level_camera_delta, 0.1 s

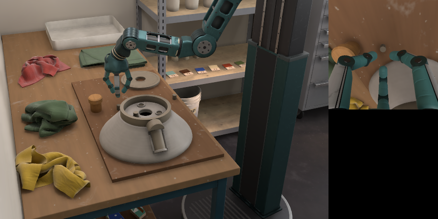R -180 773 1480, 0 100 0, 89 0 -45, 30, tips 0 -23 153, 20 12 153, -20 12 153. Base. Camera 1673, 0 50 87, 100 0 0

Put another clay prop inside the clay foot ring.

R500513500500500500499i500500500m500500500 B500500500
